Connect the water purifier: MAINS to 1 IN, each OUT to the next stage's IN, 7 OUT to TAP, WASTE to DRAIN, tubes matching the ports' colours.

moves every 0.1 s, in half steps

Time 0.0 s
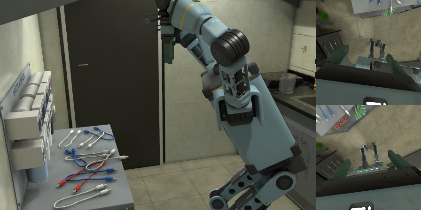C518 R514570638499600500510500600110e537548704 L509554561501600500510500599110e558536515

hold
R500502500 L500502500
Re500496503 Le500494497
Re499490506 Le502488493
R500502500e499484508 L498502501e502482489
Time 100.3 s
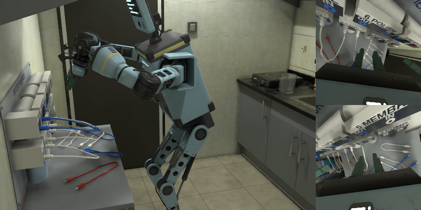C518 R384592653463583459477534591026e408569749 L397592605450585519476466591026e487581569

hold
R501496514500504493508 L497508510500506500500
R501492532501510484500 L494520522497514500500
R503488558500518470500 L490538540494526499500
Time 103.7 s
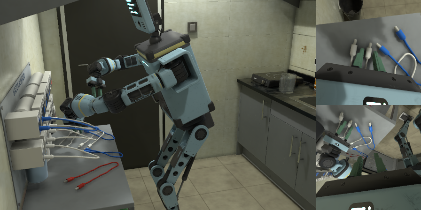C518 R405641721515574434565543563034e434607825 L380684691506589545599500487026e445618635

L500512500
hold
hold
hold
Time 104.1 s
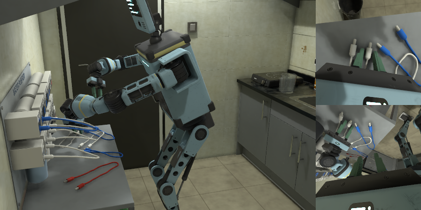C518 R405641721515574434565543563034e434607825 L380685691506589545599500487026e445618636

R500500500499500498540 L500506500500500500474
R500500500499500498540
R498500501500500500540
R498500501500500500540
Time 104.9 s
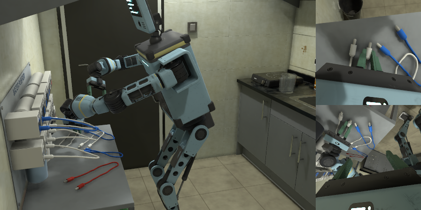C518 R405641722515573434565543562100e434607826 L380685691506589545599500487013e445618636

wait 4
L500504500
hold
L499500498
L500496497
L500488493499494498500
L498480487499490498500
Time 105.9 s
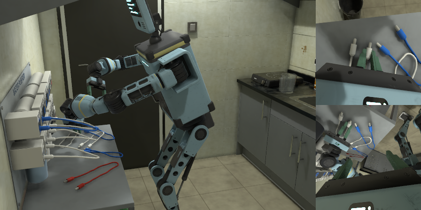C518 R405641722515573434565543562100e434607826 L380684691506589545599499489013e445618634

L497476480500484500500
L498472474500478500500
L496464471500472497500
L493454470502468496500
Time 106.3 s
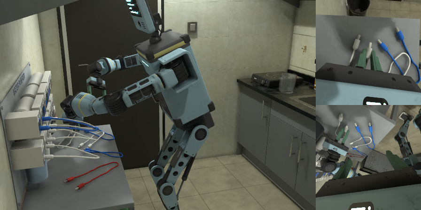C518 R405641722515573434565543562100e434607826 L379677685499589545600499505013e447617624

R500500500 L490446470500462497500
L489438468500456497500e509474446
L488432467502452496500e509468448
L485430466502450496500e508468454
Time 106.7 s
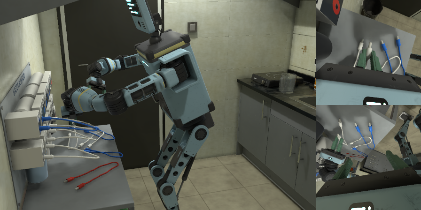C518 R405641722515573434565543562100e434607826 L377664678487589543593496536013e449612613

L483422468502448496500e504464462
L482416473502446496500e503460470
L482410476503446498500e499456478
L482408476502446496500e496454485
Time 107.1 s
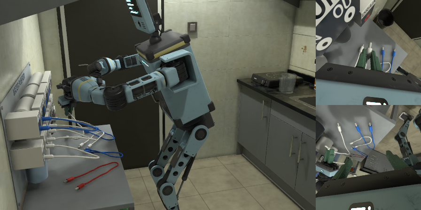C518 R405641722515573434565543562100e434607826 L373646672472589537572494569013e450603606

L484404475502446496500e494450489
L485402474503446498500e494444492
R504498492 L487398472503446498500
R508494481 L491398472505446496500
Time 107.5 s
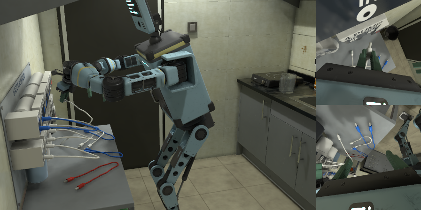C518 R405641721515573434565543562100e433607825 L369625666462589525538491592013e448592604

R515488464502500499500 L497400472506448498500
R522484446500502497500 L504408472504452499500
R530486430498504491500 L515422476502456499500
R536494418497508482500 L525436484502460499500
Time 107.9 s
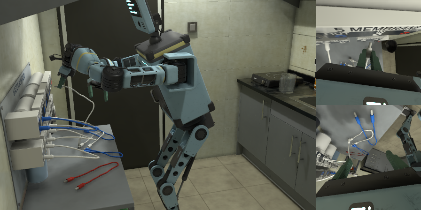C518 R410638710517573433568541561100e428610818 L370605661456589512503488599013e448581604

R535512414494514472500 L532456489503466500500
R533534418488520461500 L534476492503472500500e509480488
R526554425484524452500 L536496495502478499500e509490486
R515570436483526448500 L536512498502482499500e508502487
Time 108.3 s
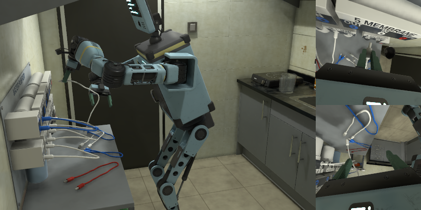C518 R417644692526561425584524549100e425621807 L378598659454588503481486597013e450577602

R502574446484522452500 L535532504502488499500e508516484
R485560454485518464500 L533540508
R468546461489514476500 L529546506
R454532469492508486500 L522544506
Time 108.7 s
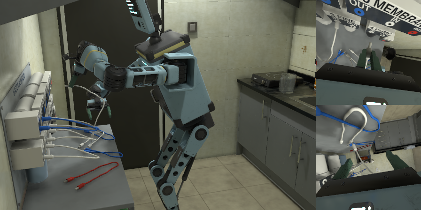C518 R414658682531545416594502535100e429633799 L385606660454589501476486596013e452581598

R450520477 L512542503
R452510486499502498500 L504536502
R460502490 L500526500
R475502494e489492486 L500518500
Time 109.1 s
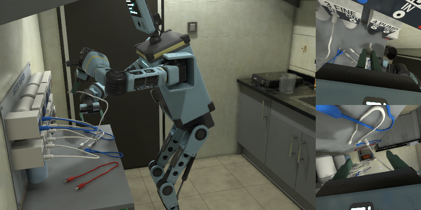C518 R404661678531542415594499534100e427635791 L386614660454589501476486596013e452586597

R488502497
R494500499 L501504502
hold
L500500500
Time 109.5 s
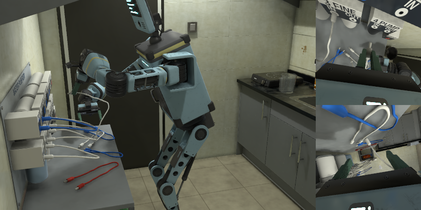C518 R402661677531542415594500534100e426634790 L387616660454589501476486596013e453586597

L500498500500498500500
hold
R500500500
R501504494500496503460
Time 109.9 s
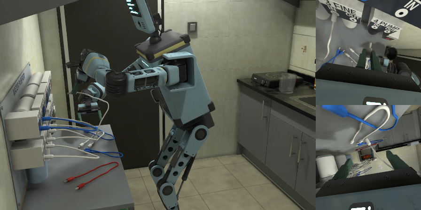C518 R402661677530542415594500533100e426634790 L387615660454589501475486596013e453586597

R503508488499490508460
R508516474495478516460
R513528460489466526460
R516536448486458531471
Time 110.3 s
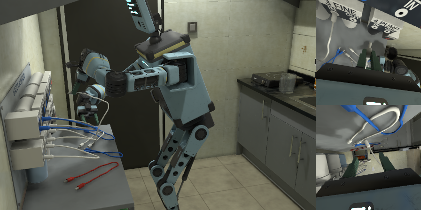C518 R404665672539543418587512548053e425636782 L387615660454589501475486596013e452586597

R519542438482452533500
R522540439484456529500
R527538442487468522500
R527532452491482514500
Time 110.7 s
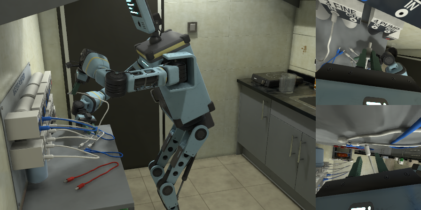C518 R409673659554543428564535569038e424637761 L387615660454589501475486596013e452586597

R524524465498492507500
R518516477
R511508484500500500500
R504506492
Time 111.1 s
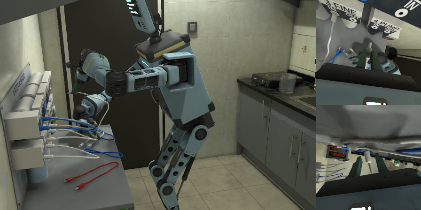C518 R413677653556544429560538571038e426638754 L387615660454589501475486596013e452586597

hold
R500500500
hold
hold
R500500500500500500462
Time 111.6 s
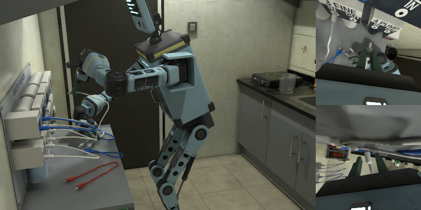C518 R413677653555544429560538570038e426638754 L387615660454589501475486596013e453586597

hold
hold
hold
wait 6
R500496500
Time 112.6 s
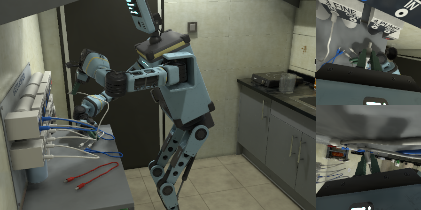C518 R413677653555544429560538570014e426638754 L387615660454589501475486596013e453586597

R500490500 L502500499
R499478506 L508494494
R498460511501500502500e484486525 L521482484503500500500
R494446519506498508500e474474535 L537466472508500501500
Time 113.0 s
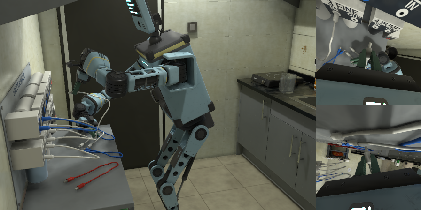C518 R413672654555544429560538570014e425637757 L389614659454589502475485596013e454586595

R489436528512494516500e465460536 L554454459511500502500
R481436534519490528500e457442530 L556460448511500502500
R469440536527484542500 L544478442512500503500
R454452529530482553500 L518516444514500502500
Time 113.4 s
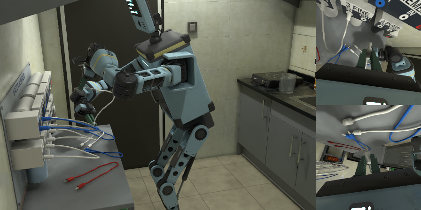C518 R409659661548564440546539580014e416625763 L399606648451587509475476594013e465585583

R440458520530482560500 L489554446514500502500
R430460513526482565500 L464576455512500503500
R423458508520480570500 L444588469508500504500e517544492
R422456503514480572500 L432588486505500504500
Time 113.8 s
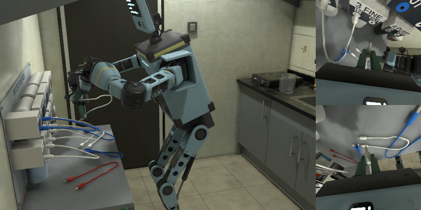C518 R394650664516590460515538591014e409607760 L393621639450585517476467591013e473595577

R422452499507480572500 L424580502
R422452496500482567500e489450506 L426564508
R427456492498484557500e493460508 L436546508
R434462489497488542500 L452528506500500500500
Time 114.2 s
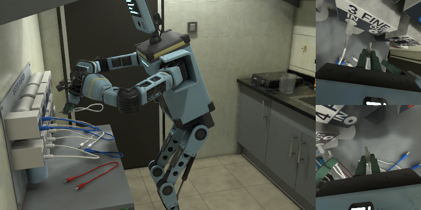C518 R377640663476589462484535592014e406596760 L378635639449584518476466591013e467602584

R448476487496494528500 L471514502
R462488489496496515500 L486504498
R475496494
R488500497
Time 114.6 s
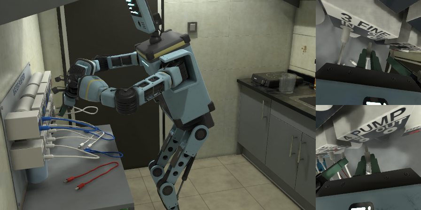C518 R369636661465584459476534591014e406595759 L374637639450584518476466591013e465602586

L500500500
hold
hold
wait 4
R493500498 L493500498500500503500
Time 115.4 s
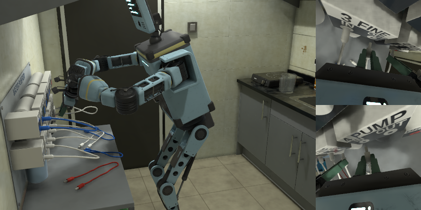C518 R368636661465584459476535591014e406595758 L374637639449584518476466591013e464602586

R485500496 L485500496
R479500496 L479500496
R475500494 L475498494
R475500494500502503500 L475498494500500503500
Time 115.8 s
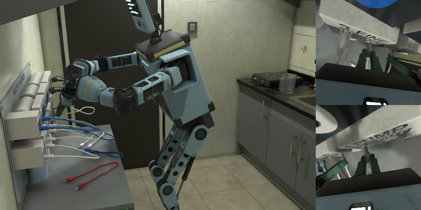C518 R364636660465584459476535591014e407595756 L370637638449584518477466591013e463602588

R474500495 L474500495
R467500492 L468500491498498504500
R458502491499502506500 L463500490499498506500
R458502491 L462500489
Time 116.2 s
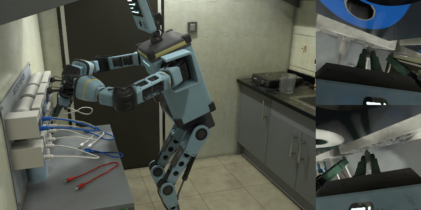C518 R362636659465585460477534591014e407595753 L367637638448584518476466591013e461602590

R454502489496502508500 L460500490500498507500
R454502489 L463500490
hold
hold
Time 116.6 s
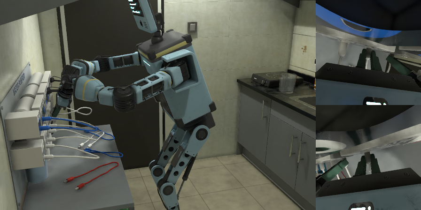C518 R361636659465584460477534591014e407595752 L366637638449584518477467591014e460602591

hold
R467502492 L468500491
R474502495496502505500e498492504 L475500494500498507500
R483500498497500502500 L484498495
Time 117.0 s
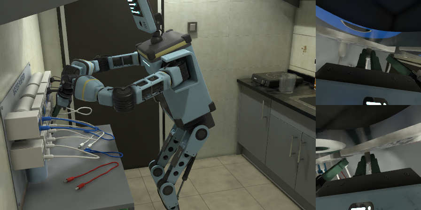C518 R361636658464584460477534591014e407595752 L366637638449584518477466591013e460602591

R493500500498500501500 L493498498501498504500
R500500503500500500500 L500498500501500502500
R502500503 L503498500e504494492
R505500504 L503498500
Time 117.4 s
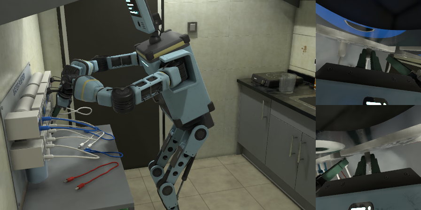C518 R361636659465584459476534591014e406595754 L366637638448584518477466591013e461602589

hold
hold
R501498502500500500500 L506498501 B500500500
L506498501
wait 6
R503498500500500500512 L506498501499500498511
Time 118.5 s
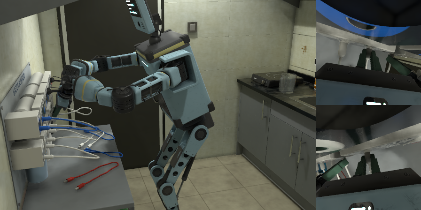C518 R361636659464584459476534591014e406595754 L366637638448583518477466591013e461602589

hold
hold
R500500500
hold
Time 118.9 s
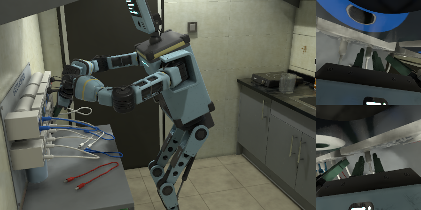C518 R361636659464584459476534591026e407595754 L367637638449584518477466591024e461601589

hold
hold
R503498500
R507498502 L503498500
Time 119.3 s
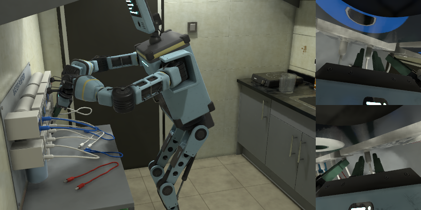C518 R361636659465584459476534591026e406595754 L367637638449584518477466591024e461601589

R509490508502500499500 L510490500
R516480515500500497500 L519478498
R526472531500504493500 L528466507498506501500
R534472549499510486500 L535462526494514499500
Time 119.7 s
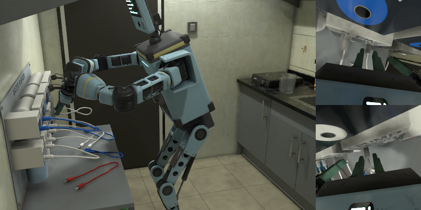C518 R365632662466585459478535591026e406593758 L371633638449584518478467592024e463600587

R543478570498518471500 L535464554490526497500
R547490590496524458500 L533470580486540498500
R550504603490530450500e507514600 L528476604482550499500
R553512610486534445500 L526482618480556500500
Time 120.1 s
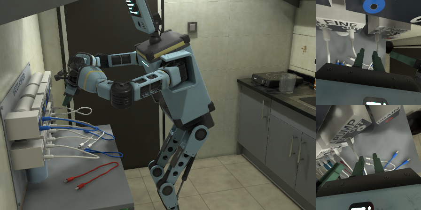C518 R375630680483590460504541591026e406594775 L378626654455586523504476597024e458596591

R552514613481534444500 L523492618478558501500e454478555
R551514612476534448500 L525508606478558504500e460484553
R551512612475530456500 L523534588480556507500e471502544
R548510611478524467500 L523560568485550506500
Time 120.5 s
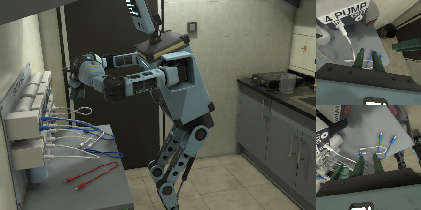C518 R386633705505584447541547578026e415602803 L383628677463589527546492588024e449593602

R547512612483516478500 L523588550488538504500
R545512614492508489500 L520608537491526504500
R542512606496502495500 L522618529495516504500
R535512594 L522618526e511558514
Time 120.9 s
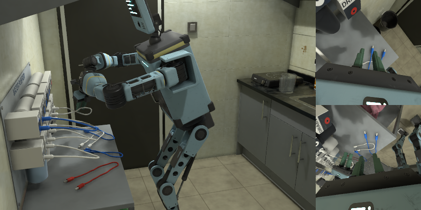C518 R395635729508579439552548570026e432601827 L388650686467590528564500576024e449605606

R526510571 L520610527e510552517
R516506545 L515596524
R511504524 L512574516500500500500
L508548511
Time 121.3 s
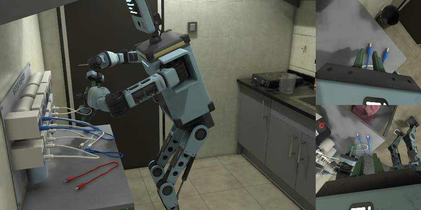C518 R399637740509579439552548570026e442597835 L392670691467590529565500576024e451615610

L506526505
hold
hold
L499502498
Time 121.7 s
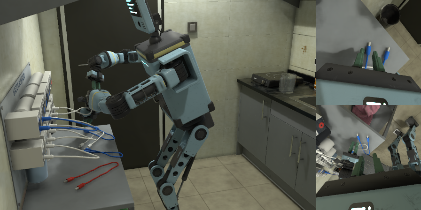C518 R400636740509579439552548571026e442597835 L392674692467590529565500576024e452617611

L500514503496498495500
L502530506493494490500
L503544508493494490500
L502552506491494492500
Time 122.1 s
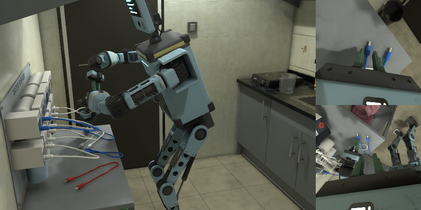C518 R400637740509579439552548571026e442597835 L393680693471592524563500578024e451619615

R500500500 L502540503
L501522502
L500508500500500500500
L500506500
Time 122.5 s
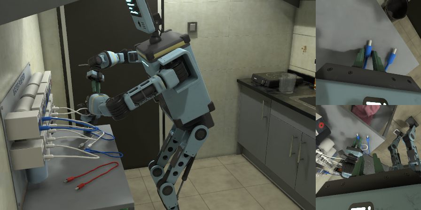C518 R400636740509579439552548571026e442597835 L393685693472594521561500579024e450621618

hold
hold
R498500501500500500540 L500506500500500500475
R498500501500500500540
R500500500500500500540
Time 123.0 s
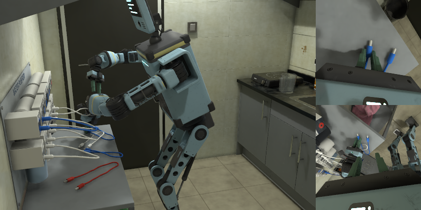C518 R400637740509579439552548571047e442597835 L393685694472594522561500579014e450621618

R499500498500500500540
R499500498500500500540
R497500500500500500531
R498500501
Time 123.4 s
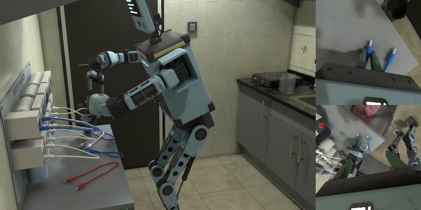C518 R399637740509579439552548571100e442597835 L393685694472594522561500579014e450621618

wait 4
L499504498
L498500497
L496496498
L493486498
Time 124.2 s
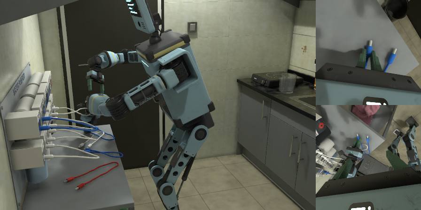C518 R399637740509579439552548571100e442597835 L393685693472594521561500579014e450621618

L492476499e490482497
L489470498
L485462496
L482452496
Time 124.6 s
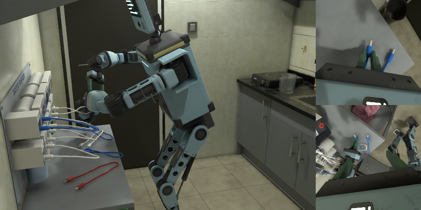C518 R399636740509579439552548571100e442597835 L390678693472594521561500579014e449617618

L481444494
L479438496
L476428495
L477422492e484454499
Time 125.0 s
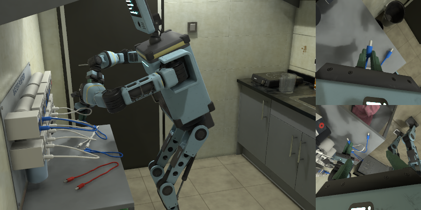C518 R399636740509579439552548571100e442597835 L385665692472594521561500579014e446610617

L477418492e484450499
L481412492e487452500
L484406492502498499500e490452500
L488404491502496499500e490448500
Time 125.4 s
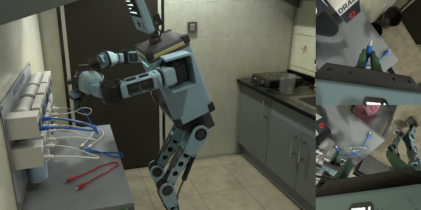C518 R399636740509579439552548571100e442597835 L381646690472594522561500579014e443600617

L491404492
L493398490500496500500
L494396489500494500500
L497394490500494500500
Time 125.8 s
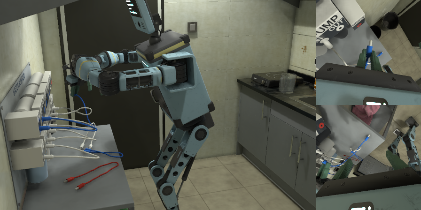C518 R399637740509579439552548571100e442597835 L379624688472594521558499581014e442588617

L497392490500494500500
L500390487502494499500e502434503
L505396486502492499500
L508406481503486500500
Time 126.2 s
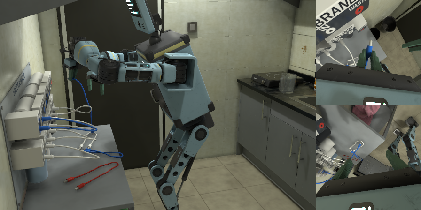C518 R399636740509579439552548571100e442597835 L379600685471593520554499584014e442575618

L512418476503480500500
L519434466504474499500
L529446458506466501500
R500500497 L535464454507460502500
